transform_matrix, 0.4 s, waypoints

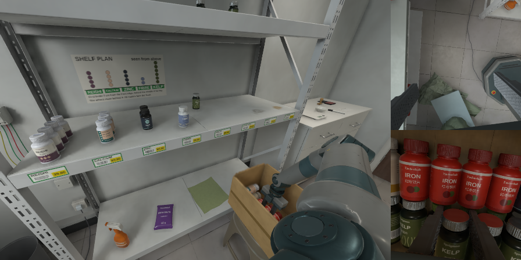R 253 -712 276, 3 13 -99, -96 26 0, 42. L 503 549 1105, 0 0 -100, 0 -100 0, 128. Base. Head -40 28. Camera 123 -60 1107, 68 -57 -46, -64 -77 0
right matrix: -0.262 -0.964 0.034 0.253 -0.955 0.265 0.132 -0.712 -0.136 0.003 -0.991 0.276; gripper: 0.042
left matrix: 1.000 0.001 -0.002 0.503 0.001 -1.000 0.000 0.549 -0.002 0.000 -1.000 1.105; gripper: 0.128
base: 0.000 0.000 0.000
head: -0.700 0.480

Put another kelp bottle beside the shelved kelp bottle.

right matrix: -0.263 -0.964 0.036 0.251 -0.955 0.265 0.132 -0.720 -0.137 0.000 -0.991 0.315; gripper: 0.032
left matrix: 1.000 0.001 -0.001 0.503 0.001 -1.000 -0.001 0.549 -0.001 0.001 -1.000 1.105
